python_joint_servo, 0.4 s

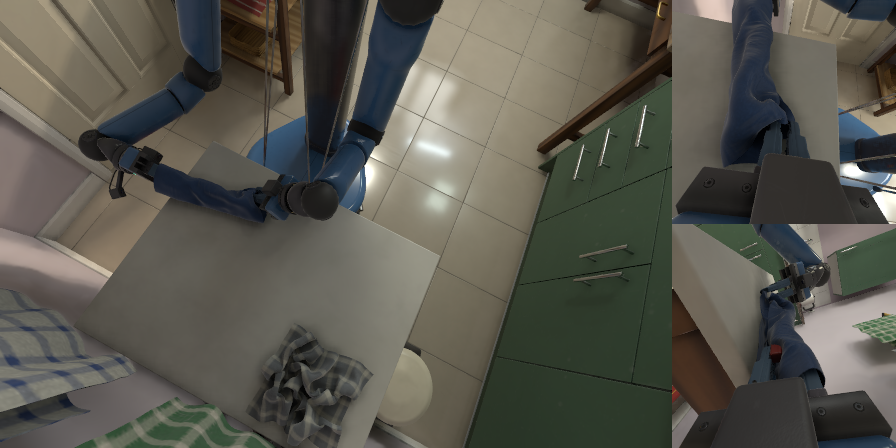R joints 18 10 86 91 -110 -167, 467 -119 815, -4 100 -2, 14 2 99, 28. L joints 1 -1 123 51 -112 -67, 400 58 799, 0 -73 -69, -100 1 -1, 11. Torso joints 515. Base. Camera 606 305 1521, -30 -6 -95, -44 89 8
right.servo_j([0.308, 0.168, 1.493, 1.585, -1.921, -2.913])
right.gripper.move(0.028)
left.servo_j([0.013, -0.016, 2.146, 0.896, -1.952, -1.169])
left.gripper.move(0.011)
torso.move(0.515)
base.move(0.000, 0.000, 0.000)

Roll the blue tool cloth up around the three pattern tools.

right.servo_j([0.308, 0.169, 1.494, 1.582, -1.920, -2.913])
right.gripper.move(0.024)
left.servo_j([0.010, -0.016, 2.142, 0.889, -1.945, -1.168])
left.gripper.move(0.008)
